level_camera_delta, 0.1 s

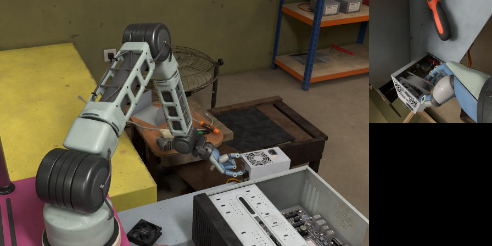R 220 911 1268, 99 -16 -5, 15 97 -20, 40, tips 13 13 104, 20 65 105, 5 66 105, -8 34 56, -18 33 50. Camera 1453, 1 51 86, 100 -2 0

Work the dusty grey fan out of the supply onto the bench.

R502499500500500500484t501515497i499493499m500493498r500500497l501500498
